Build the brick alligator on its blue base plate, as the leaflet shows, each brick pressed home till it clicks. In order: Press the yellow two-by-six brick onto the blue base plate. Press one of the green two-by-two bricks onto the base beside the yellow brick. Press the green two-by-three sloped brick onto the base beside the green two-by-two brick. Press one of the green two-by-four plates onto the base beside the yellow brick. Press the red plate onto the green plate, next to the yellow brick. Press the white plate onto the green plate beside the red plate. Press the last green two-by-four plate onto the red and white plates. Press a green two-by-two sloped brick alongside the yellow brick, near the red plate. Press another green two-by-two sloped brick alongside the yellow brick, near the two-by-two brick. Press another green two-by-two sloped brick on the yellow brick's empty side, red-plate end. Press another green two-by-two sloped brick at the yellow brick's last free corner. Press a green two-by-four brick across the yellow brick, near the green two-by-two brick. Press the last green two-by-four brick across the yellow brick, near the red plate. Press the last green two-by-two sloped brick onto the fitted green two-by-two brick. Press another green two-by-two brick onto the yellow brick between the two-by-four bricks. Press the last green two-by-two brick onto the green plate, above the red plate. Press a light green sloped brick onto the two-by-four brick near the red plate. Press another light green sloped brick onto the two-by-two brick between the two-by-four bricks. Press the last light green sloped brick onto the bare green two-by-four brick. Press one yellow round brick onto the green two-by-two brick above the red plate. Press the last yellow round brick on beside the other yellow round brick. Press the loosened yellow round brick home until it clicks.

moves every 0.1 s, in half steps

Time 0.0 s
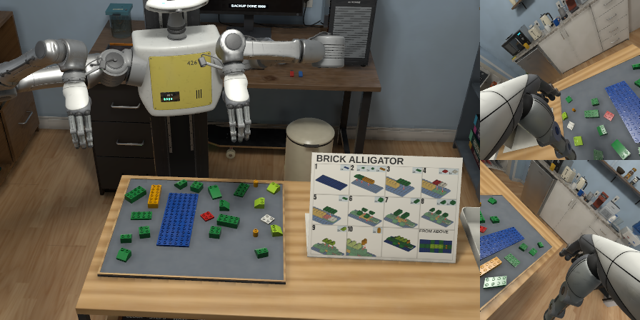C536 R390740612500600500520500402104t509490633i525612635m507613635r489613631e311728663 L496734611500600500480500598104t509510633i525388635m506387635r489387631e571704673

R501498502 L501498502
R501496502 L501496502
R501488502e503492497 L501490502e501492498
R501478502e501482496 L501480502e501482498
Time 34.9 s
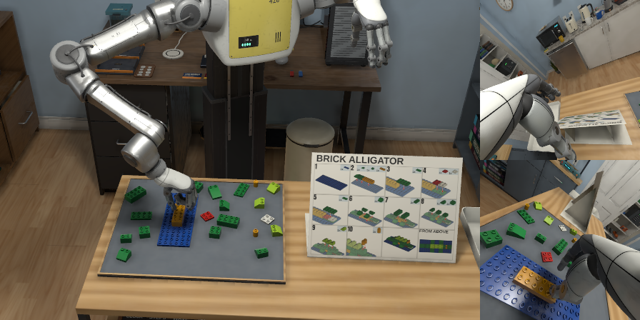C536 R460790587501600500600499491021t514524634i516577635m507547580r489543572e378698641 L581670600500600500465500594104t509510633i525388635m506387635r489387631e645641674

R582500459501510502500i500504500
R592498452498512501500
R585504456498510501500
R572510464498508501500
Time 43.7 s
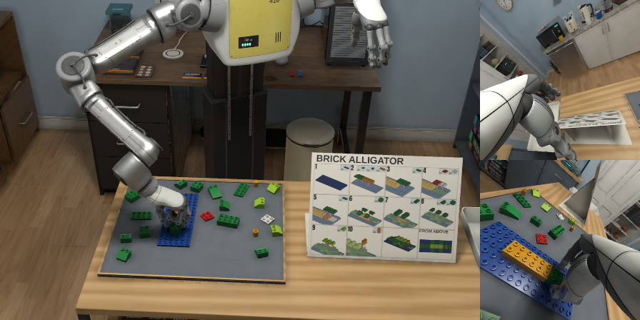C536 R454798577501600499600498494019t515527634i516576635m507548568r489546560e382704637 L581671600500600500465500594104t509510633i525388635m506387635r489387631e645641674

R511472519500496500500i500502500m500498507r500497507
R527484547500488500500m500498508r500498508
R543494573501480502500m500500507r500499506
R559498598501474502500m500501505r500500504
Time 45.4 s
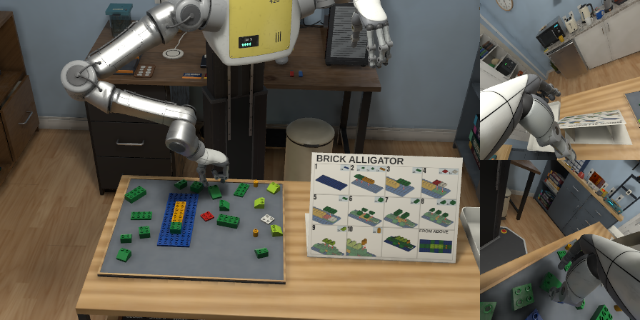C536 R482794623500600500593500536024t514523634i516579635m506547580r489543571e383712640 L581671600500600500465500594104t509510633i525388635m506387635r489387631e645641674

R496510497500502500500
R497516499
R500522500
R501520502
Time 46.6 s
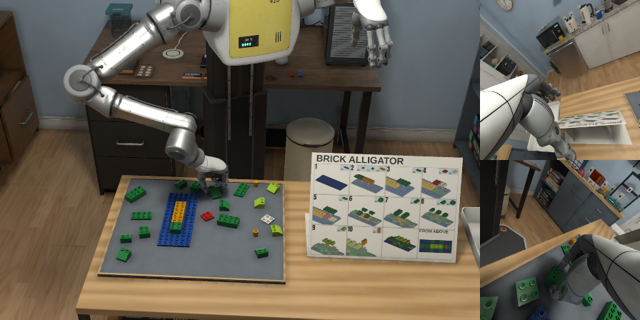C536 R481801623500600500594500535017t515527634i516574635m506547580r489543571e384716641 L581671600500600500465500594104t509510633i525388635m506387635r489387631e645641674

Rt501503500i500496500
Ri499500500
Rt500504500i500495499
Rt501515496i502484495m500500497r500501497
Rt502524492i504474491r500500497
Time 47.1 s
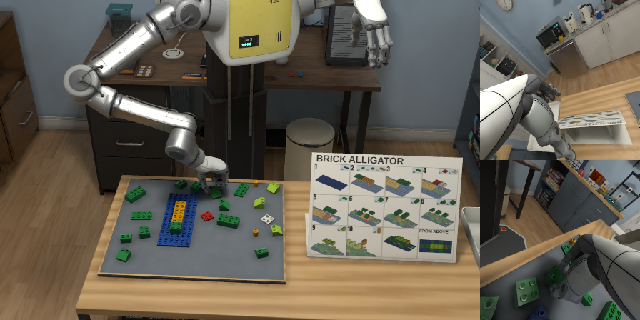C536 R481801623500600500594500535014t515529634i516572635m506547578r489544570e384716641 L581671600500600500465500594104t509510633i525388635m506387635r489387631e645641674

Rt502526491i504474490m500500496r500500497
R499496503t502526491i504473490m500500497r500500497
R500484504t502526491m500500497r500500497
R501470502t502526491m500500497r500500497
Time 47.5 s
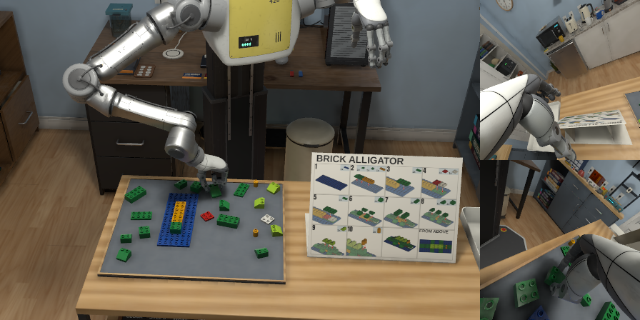C536 R481799623500600500594500535013t515530634i516571635m507547574r489544566e384715641 L581671600500600500465500594104t509510633i525388635m506387635r489387631e645641674

R498456496t502526491m500500497r500501497
R494452487500504500500t502526491m500500497r500501497
R480468463500510500500t502526491m500500497r500501497
R468488436500514500500t502526491m500500497r500501497
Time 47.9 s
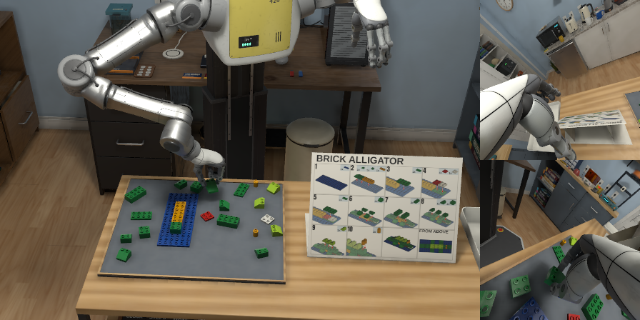C536 R478791617500600500595500531013t515530634i516571635m507547570r489545562e382708640 L581671600500600500465500594104t509510633i525388635m506387635r489387631e645641674

R456498412500520500500t502526491m500501497
R451498400500522500500t502526491r500501499
R448498394500524500500t502526491m500501499r500501499
R445498393498524501500t502526491
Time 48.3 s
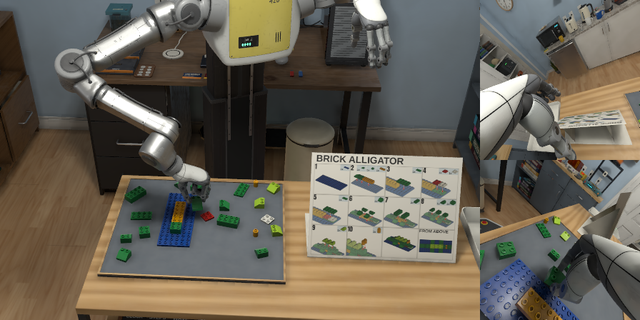C536 R467791594501600501599499514014t515530634i516571635m507548568r489546560e381702637 L581671600500600500465500594104t509510633i525388635m506387635r489387631e645641674

R446498395498524501500t501526491
R448496399498524501500t501526491
R453496409498522501500t501526491
R462498425498518501500t501526491
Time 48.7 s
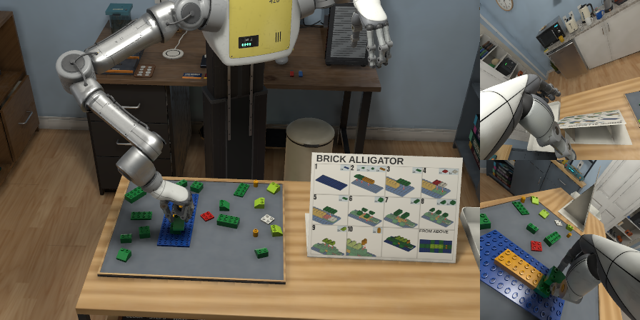C536 R456791573501600500600499497014t515530634i516571635m507548568r489546560e383703634 L581671600500600500465500594104t509510633i525388635m506387635r489387631e645641674

R478500453499510503500t501526491
R490500478499506503500t501526491
R496500495t501526491
Rt501526491
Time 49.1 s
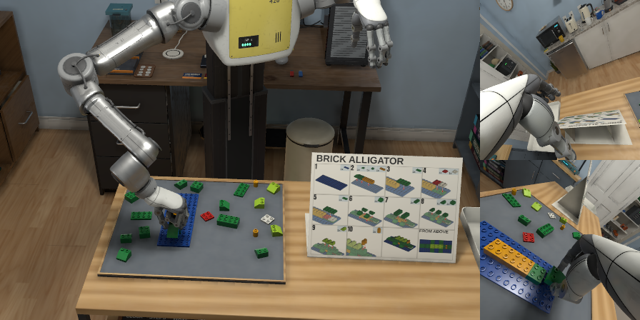C536 R454792568500600500600500493014t515530634i516571635m507548568r489546560e385704633 L581671600500600500465500594104t509510633i525388635m506387635r489387631e645641674

Rt501526491
Rt501526491
Rt501526491
R503500501497498499500t501526491
R503504501496498497500t501526491
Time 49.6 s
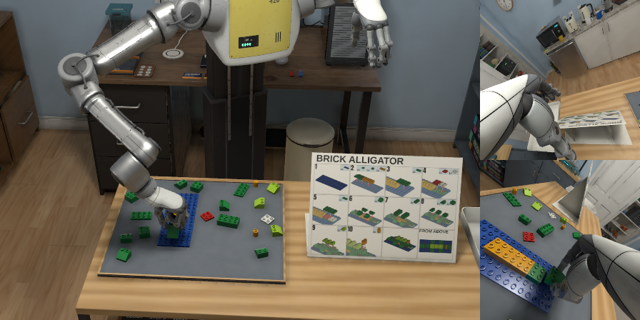C536 R454792568500600499600499494014t515530634i516571635m507548568r489546560e385704633 L581671600500600500465500594104t509510633i525388635m506387635r489387631e645641674

R501512502t501526491
R500518504t501526491
R500520504t500526491e508510494
R502518504t500526491
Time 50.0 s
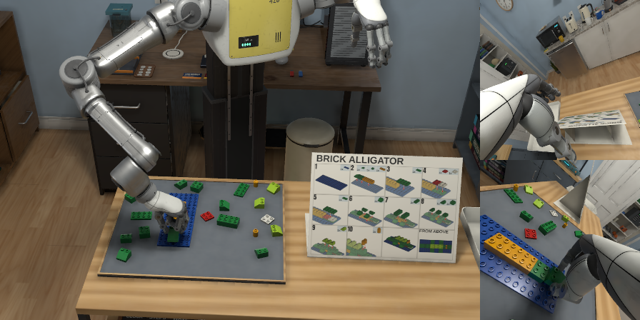C536 R454796568501600499600499494014t515530634i516571635m507548568r489546560e385706633 L581671600500600500465500594104t509510633i525388635m506387635r489387631e645641674

R502510504t500526491
R500506504t500526491
R500506504t500526491
R502508504t500526491
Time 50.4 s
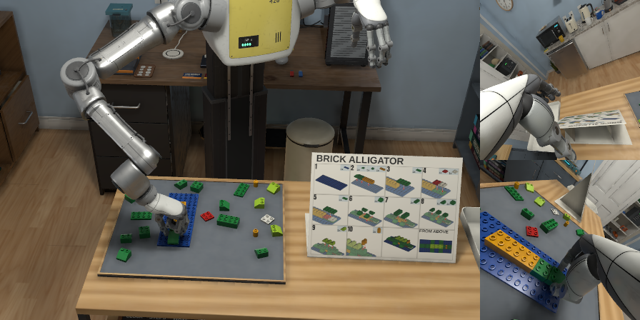C536 R454798568501600499600499494014t515530634i516571635m507548568r489546560e386708633 L581671600500600500465500594104t509510633i525388635m506387635r489387631e645641674

Rt500526491
Rt500526491
Rt500526491
Rt500526491
R501500502500498500500t500526491
R503498501500496500500t500526491
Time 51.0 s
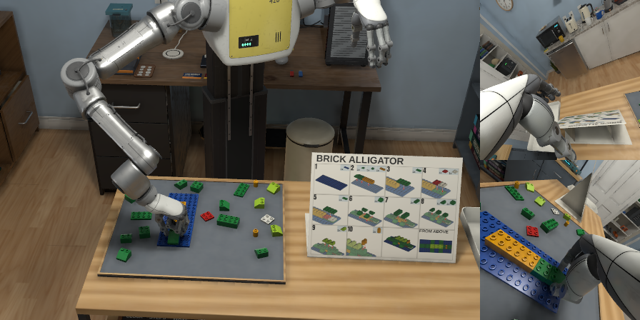C536 R454799568501600499600499495014t515530634i516571635m507548568r489546560e386708633 L581671600500600500465500594104t509510633i525388635m506387635r489387631e645641674

R503498501500496500500t500526491
R503498501500496500500t500526491
R503498501500496500500t499526491
R503502501t499526491
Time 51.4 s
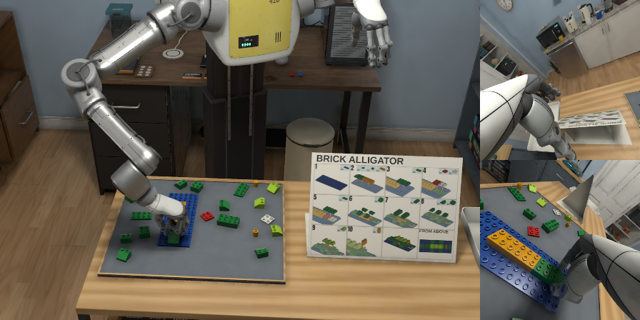C536 R454799568501600499600499497014t515530634i516571635m507548568r489546560e387708632 L581671600500600500465500594104t509510633i525388635m506387635r489387631e645641674

R503504501t499526491
R501508502t499526491
R501510502t499526491
R503514501t499526491
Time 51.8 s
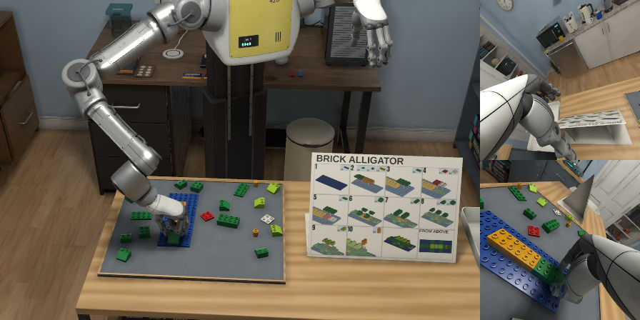C536 R454799568501600499600499498014t515530633i516571635m507548568r489546560e387709632 L581670601500600500465500594104t509510633i525388635m506387635r489387631e645641674

R503516501t499526491
Rt499526491
Rt499526491
Rt499526491
Rt499526491
Rt499526491
R501504502t499526492
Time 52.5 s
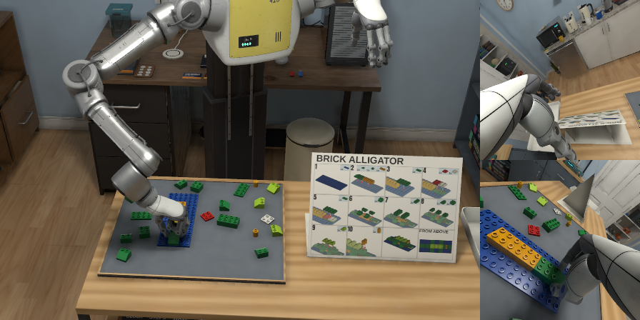C536 R454800568501600499600499497014t515529633i516571635m507548568r489546560e387709632 L581670601500600500465500594104t509510633i525388635m506387635r489387631e645641674

R501498502t499520494i504480494
R501498502t499507499i501493499
Rt500499500i500501500
hold
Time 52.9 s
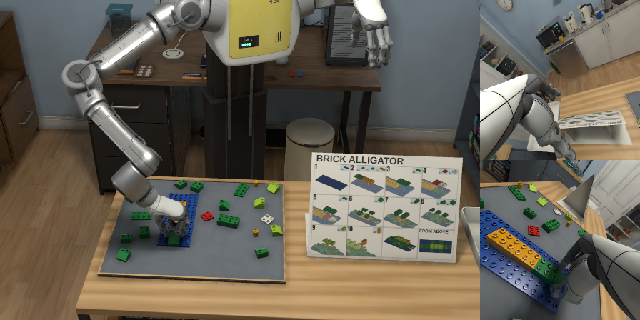C536 R454799568501600499600499498017t515528634i516572635m507548568r489546560e387709632 L581671600500600500465500594104t509510633i525388635m506387635r489387631e645641674

hold
Rt500500499i500501500
R501494502t500498500i500502500
R502482504
R501470502
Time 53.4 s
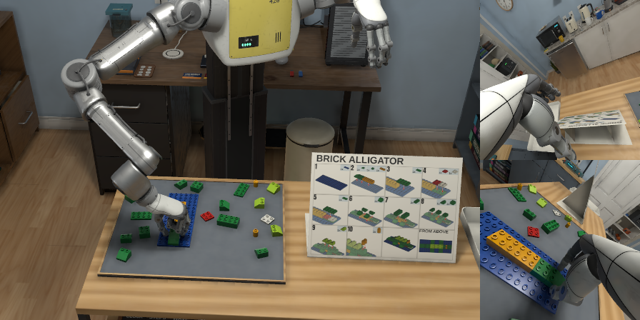C536 R454797568501600499600499498020t515526633i516575635m507548568r489546560e387708632 L581671600500600500465500594104t509510633i525388635m506387635r489387631e645641674

R500472496m500499504r500499503
R502478490501500502500t500500501m500499512r500497512
R501484493t500503501i500497501
R502488499
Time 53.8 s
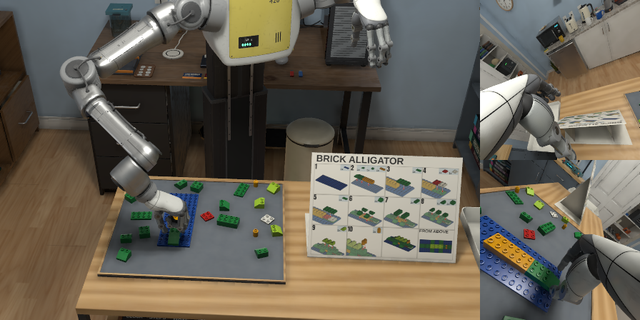C536 R454794566500600499600500498019t514526634i516575635m507547578r489543570e386706631 L581670600500600500465500594104t509510633i525388635m506387635r489387631e645641674

Rt501505500i500496500r500500502
Rt501505500i501494500m500500501
R499500503t501505500i501493500
R501502502i500494500
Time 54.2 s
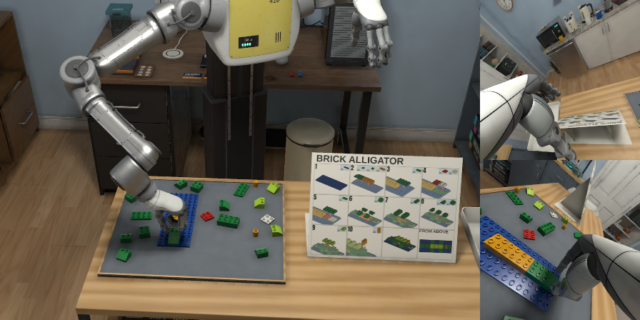C536 R454793566500600499600500498008t516532634i517567636m507547580r489543572e386706631 L581670600500600500465500594104t509510633i525388635m506387635r489387631e645641674

R502502504t501504500i500493500
R502502504t501504500i501494500
R501504502t501504500i501494500
R501504502t501504500i501493500
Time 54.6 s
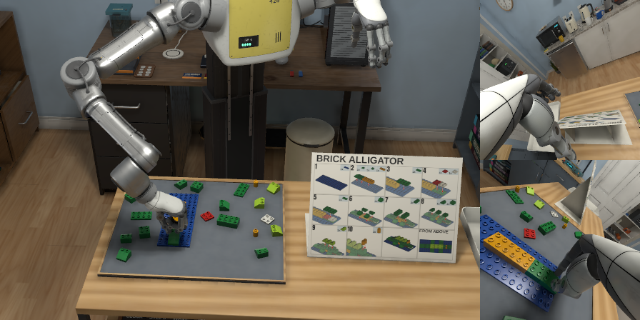C536 R454795566500600499600500498000t516537634i518560636m507547580r489543572e387706631 L581671600500600500465500594104t509510633i525388635m506387635r489387631e645641674

R502502504t501504500
R502502504t500504500i500496499
R501504502t501504500
R501506502t501504500i500499500
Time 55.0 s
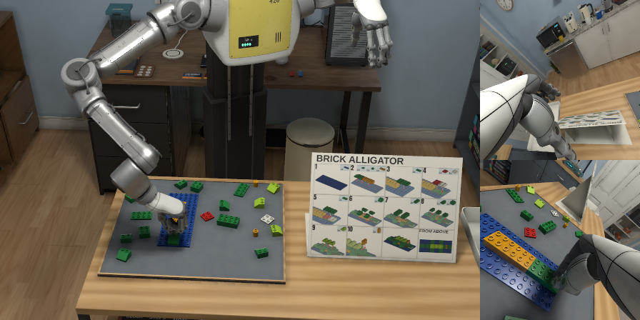C536 R454796566500600499600500498000t517541634i518556635m507547580r489543572e387707631 L581671600500600500465500594104t509510633i525388635m506387635r489387631e645641674

R501506502t501505500
R501506502t500502499i500497499
R502514504t501512496i502487495m500500498r500500498
R502524504t502522491i504477490m500500496r500500497
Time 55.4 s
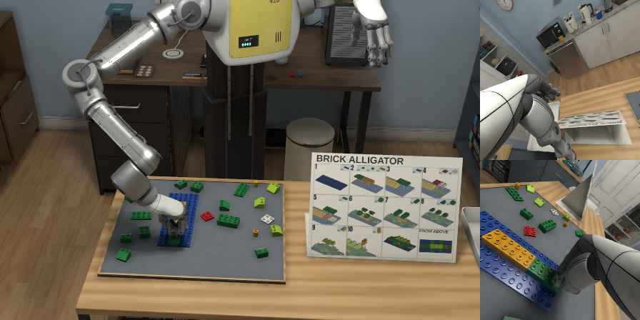C536 R454797566500600499600500498000t517543634i518555635m507547580r489543571e388708631 L581670600500600500465500594104t509510633i525388635m506387635r489387631e645641674

R498532505t504529487i506472486r500500497
R499538507t503529487m500500497r500500497
R498538510t503528487m500500497r500500497
R499534512t503528487m500500497r500500497
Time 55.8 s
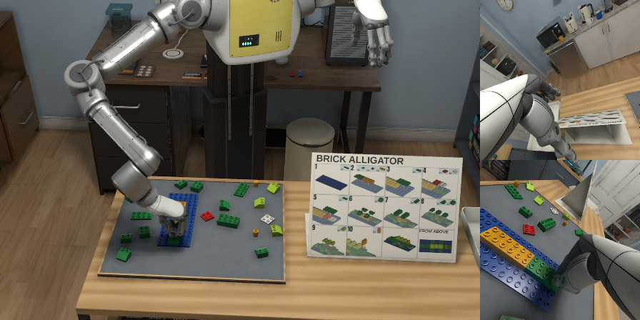C536 R454797565500600498600500498000t517544634i518553635m507547574r489543567e389709631 L582671601500600500465500594104t509510633i525388635m506387635r489387631e645641674

R497524512504500500500t503528487m500500497r500500497
R498510514t503528487m500500497r500501497
R498494514t503528487m500500497r500501497
R498480514t503527488
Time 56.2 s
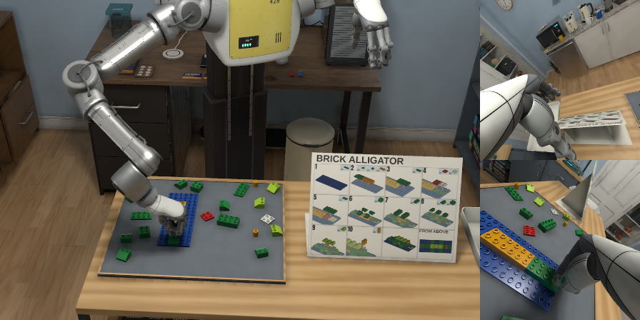C536 R454797566500600500600500498000t517544634i518554635m507547571r489544563e388709631 L582671600500600500465500594104t509510633i525388635m506387635r489387631e645641674

R500470504t502519492i504482492m500500501r500499501e497482495
R501468493t500503498i500503500m500500506r500499506e503482488
R503478488t498491500i498514501m500499508r500498507
R500486487t498490500i498516501m500500507r500500506
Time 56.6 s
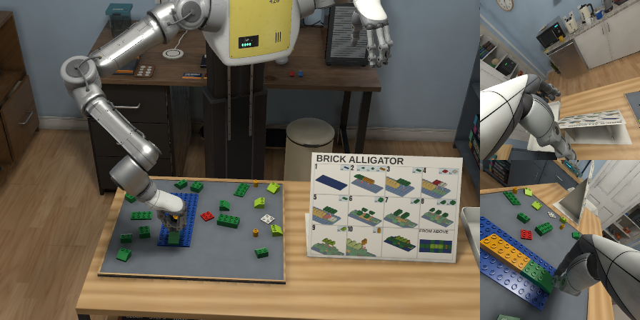C536 R454791564500600500600500498000t517540633i517561636m507546577r489543569e387705630 L582670600500600500465500594104t509510633i525388635m506387635r489387631e645641674

R500492491i499510500m500500504r500501504
Rr500501502
Rm500500501
hold
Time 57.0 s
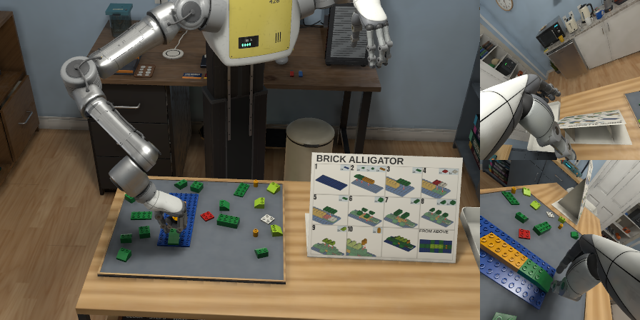C536 R454791563500600500600500498007t516534634i517568635m507547580r489544571e388705629 L581671600500600500465500594104t509510633i525388635m506387635r489387631e645641674

hold
Rt499495502i499506502
Rt497482503i499521503
Rt495469502i499533501
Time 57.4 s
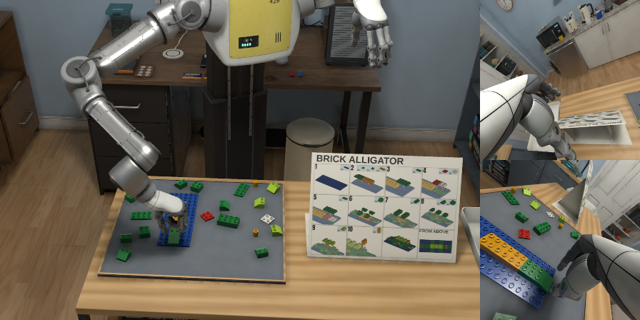C536 R454791563500600500600500498026t514523637i516582638m507547580r489544571e388705629 L581671600500600500465500594104t509510633i525388635m506387635r489387631e645641674

Rt495467498i500533497
Rt496473496i501524496
hold
hold
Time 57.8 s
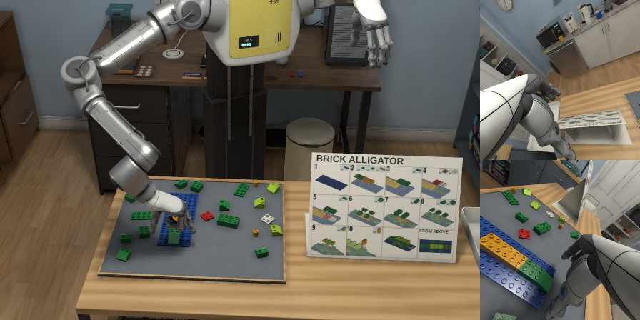C536 R454791563500600500600500498070t509492634i516609635m507547580r489544571e388705629 L581670600500600500465500594104t509510633i525388635m506387635r489387631e645641674

hold
R498500505500502500500t501503500i500499500
R495500509500508500500t501507501i500495501
R487502519500522500500t502509500i500493500
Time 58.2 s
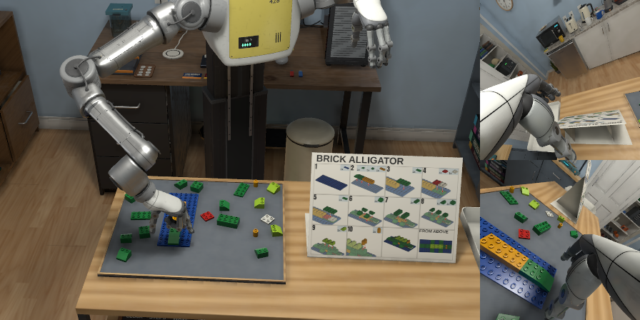C536 R453791564500600500600500493064t510495634i517603637m507547580r489544571e387705630 L581671600500600500465500594104t509510633i525388635m506387635r489387631e645641674

R476504529498538501500t502510500i500493499
R468506539498550501500t502510500
R463506544500556500500t502510497i500494499
R462504547499560498500t502511494i499493497
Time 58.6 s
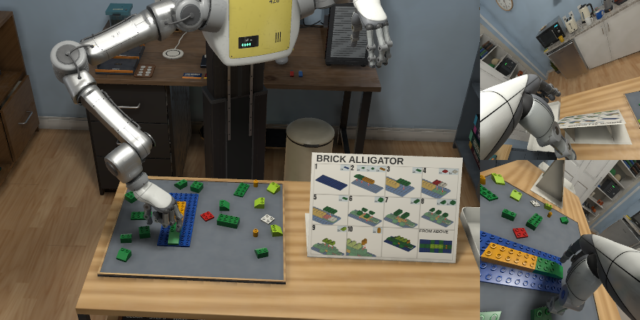C536 R445793572499600500590501456047t512509632i517596635m507547580r489544571e378697639 L581670600500600500465500594104t509510633i525388635m506387635r489387631e645641674

R468502548499560498500t503511490i500490493e461518582
R470500549499558498500t503510491i500490490e465558605
R465502547497560499500t501503495i500491491e475578616
R460500546498562501500t501501498i500496495e489586618
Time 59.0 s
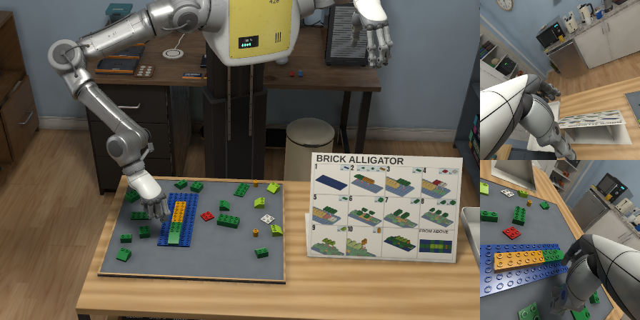C536 R440793581501600500567500426030t515519623i517583625m507547580r489544571e371705660 L581671600500600500465500594104t509510633i525388635m506387635r489387631e645641674

R460500546498562501500i500496498e502586616
R460500546498562501500t500501500e513584609
R460502543499562503500t500502500
R463512539501556502500t501504500
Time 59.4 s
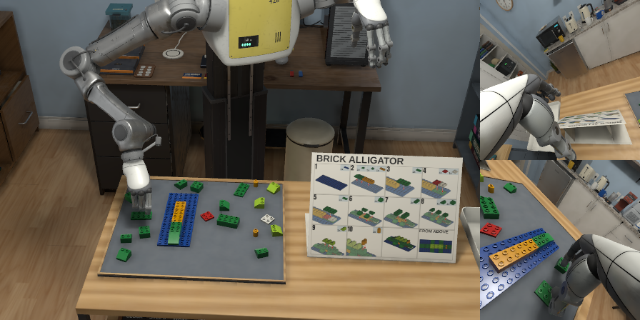C536 R430793591501600499522499402028t515520622i517580623m507547580r489544571e372722684 L581670600500600500465500594104t509510633i525388635m506387635r489387631e645641674

R470522534501544502500t500502500i500497499m500500499
R480524523501528502500t500499500i500499500m499500500
R491522513501516502500t500499500
Rt500501500i500501501
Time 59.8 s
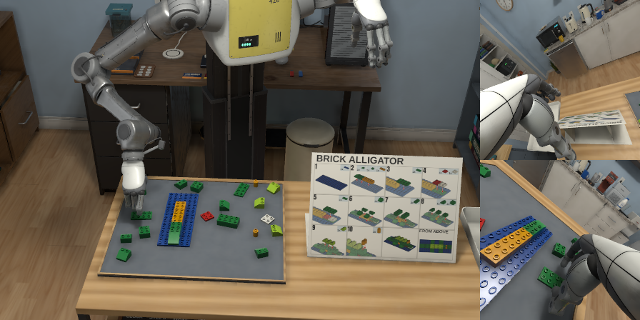C536 R426798595501600500504500400026t515520622i517578623m506547580r489544571e378732694 L581670600500600500465500594104t509510633i525388635m506387635r489387631e645641674

Rm501500500
R501500502m501500500
hold
hold
hold
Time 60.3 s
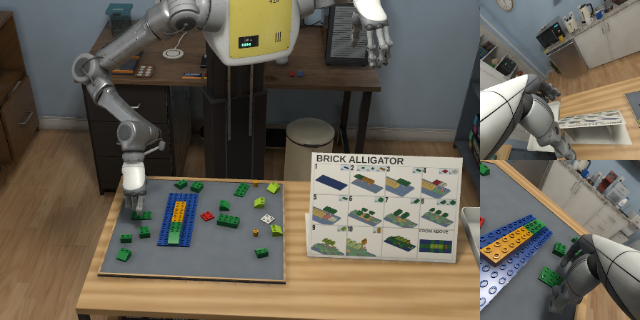C536 R426799595501600500503500400025t515522622i517579624m507547580r489544571e378733694 L581671600500600500465500594104t509510633i525388635m506387635r489387631e645641674

R498506501499502503500
R496516497
R499522498
R500524500
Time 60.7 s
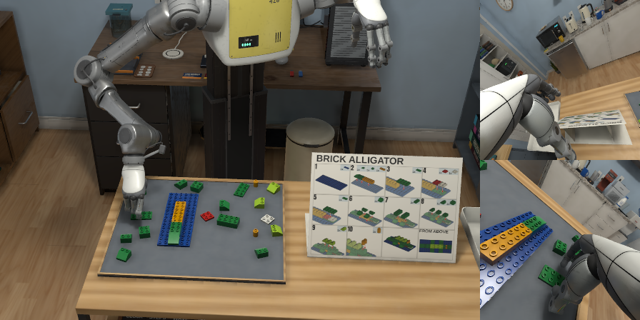C536 R426802594499600500502500400025t515522622i517579624m507547580r489544571e380735694 L581671600500600500465500594104t509510633i525388635m506387635r489387631e645641674

R501518502
R502510504
R500506504
R499506503
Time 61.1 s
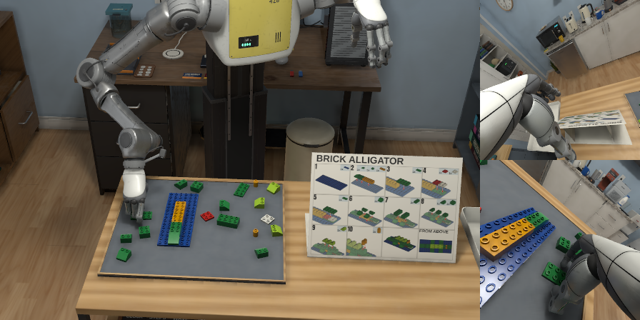C536 R426805594499600500502500400025t515522622i517579624m507547580r489544571e381737695 L581671600500600500465500594104t509510633i525388635m506387635r489387631e645641674

hold
Rt500502500i500498500
Rt501505500i500495500
hold
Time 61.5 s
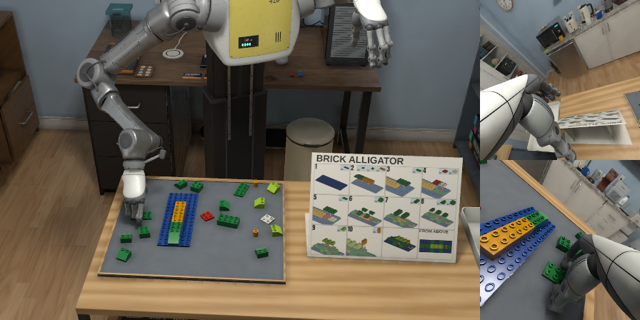C536 R426806594499600499502499400021t515525622i517577623m507547580r489544571e382737695 L581671600500600500465500594104t509510633i525388635m506387635r489387631e645641674

Rt501505500i501495500
Rt501505500i501495500
Rt501505500i501495500
Rt501505500i501495500
Rt500501499i500498499
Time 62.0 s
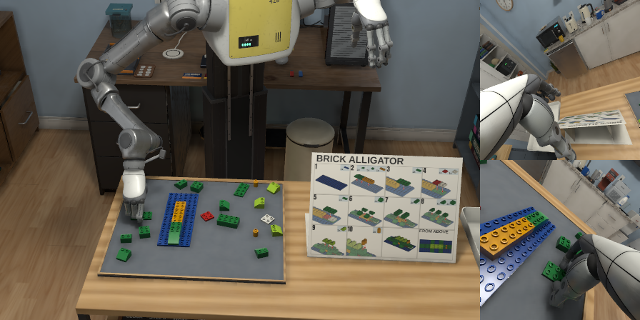C536 R426805594499600499502500400014t516530622i518573624m507547580r489544571e382737695 L581671600500600500465500594104t509510633i525388635m506387635r489387631e645641674

Rt500504498i500496498m500500497r500500498
Ri500495498r500500497
R501498502t500505499m500500496r500500497
R501492502t500504500m500500497r500500497
R502484504m500500497r500500497
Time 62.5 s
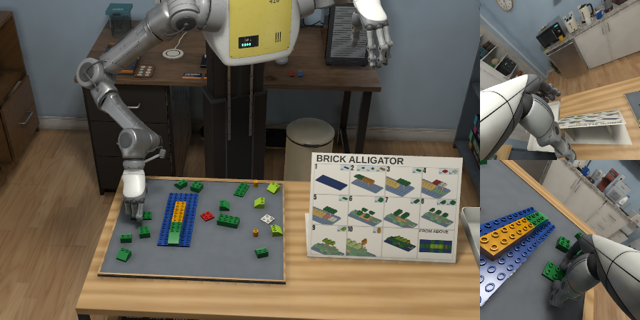C536 R426805594499600500502500400013t516530622i518572623m507547575r489544567e381737695 L581671600500600500465500594104t509510633i525388635m506387635r489387631e645641674

R504474505500496500500t500505499m500500497r500500497
R510466506500488500500t500505499i501496499m500500497r500500497
R523460516500468500500
R538458524500450500500t500505499i501495499m500500497r500501498
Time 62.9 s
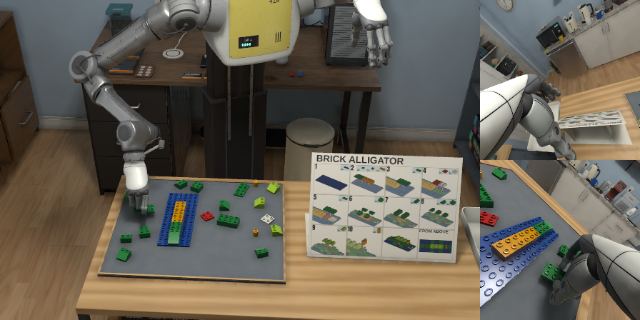C536 R429798596499600499519500402012t516531622i518572623m507547572r489544564e377730693 L581671600500600500465500594104t509510633i525388635m506387635r489387631e645641674

R550472532500432500500
R558490539502420499500
R561498540502416499500t500505498m500501499r500501499
R561498540502414499500
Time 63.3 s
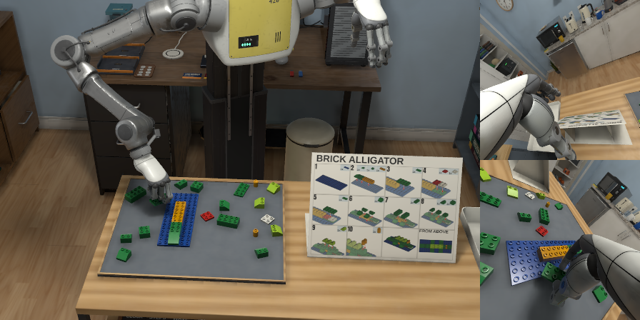C536 R442796604498600499570501429012t516531622i518572624m507548570r489545563e368710679 L581670600500600500465500594104t509510633i525388635m506387635r489387631e645641674

R561498540502416499500
R555496538504420498500
R547496535504428498500e529424378
R538494529501438497500
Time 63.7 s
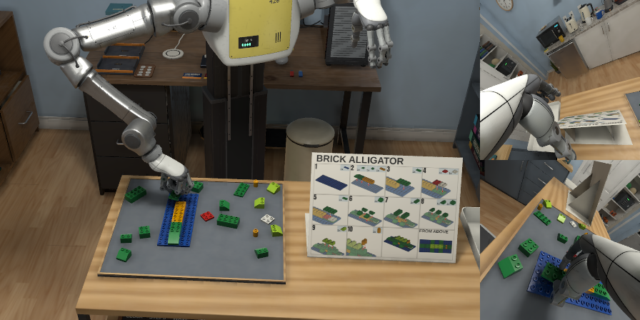C536 R452796610498600499596501473013t516531622i518572624m507548570r489545562e370692654 L582671600500600500465500594104t509510633i525388635m506387635r489387631e645641674

R528496522501458497500
R515498513502478499500
R509498509502490499500
hold
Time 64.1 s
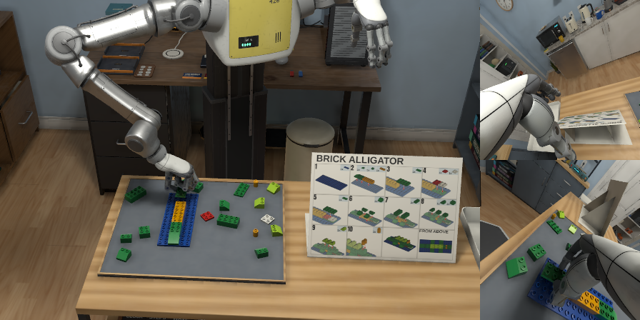C536 R456796613500600499600500494013t516531622i518572624m507548570r489545562e374687645 L581670600500600500465500594104t509510633i525388635m506387635r489387631e645641674

hold
hold
hold
R500504500512500497500
R499506498521502492500
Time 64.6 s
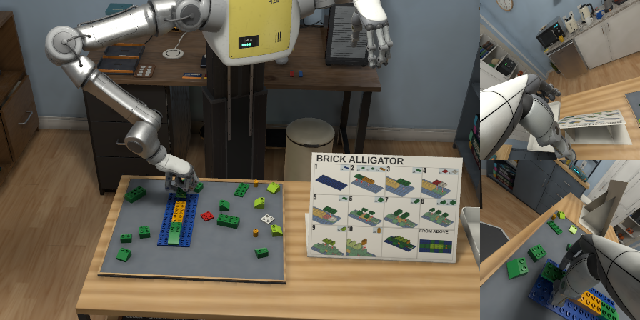C536 R456796614500600501600500494013t516531622i518572624m507548570r489545562e375686642 L581671600500600500465500594104t509510633i525388635m506387635r489387631e645641674

R503508496516502492500e516502473
R504514500e507522492
R502516504e504524498
R499516503
